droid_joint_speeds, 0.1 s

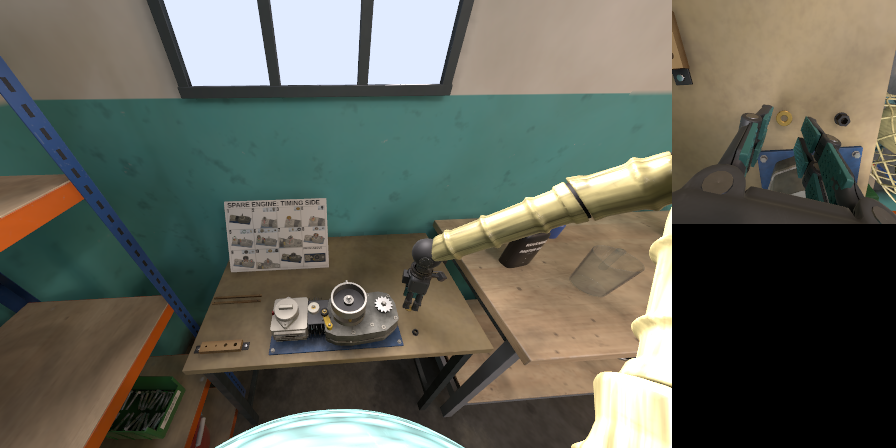R joints 126 45 22 124 -89 -43 -7, 580 -307 877, 0 0 -100, -94 35 0, 40. Torso joints 713. Camera 137 -7 1575, 79 -6 -61, -7 -100 0

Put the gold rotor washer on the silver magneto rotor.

[-0.17, -0.07, -0.02, -0.08, -0.11, 0.12, 0.07, 0.67, 0.001]
